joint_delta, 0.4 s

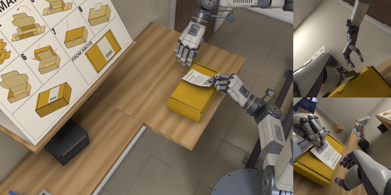R joints 34 37 -46 91 83 -70 -60, 489 -123 928, 0 7 -100, -1 100 7, 40, tips 15 19 124, 21 74 125, 4 75 125, -12 75 122, -27 77 109. L joints -5 4 -69 79 65 73 -71, 373 -75 915, 93 -1 -37, -37 7 -93, 0, tips 14 -40 124, 23 -49 125, 6 -52 125, -10 -43 56, -22 -42 51. Torso joints 842. Base. Camera 176 699 1809, 32 -52 -79, -85 -53 0

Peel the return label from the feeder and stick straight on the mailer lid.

R499501501501501501499499t500501501i500500500m500500500r500500500l500500500 L499494501491500508514500t503485494i499502499m500505498r500500500l501500500 B500500500
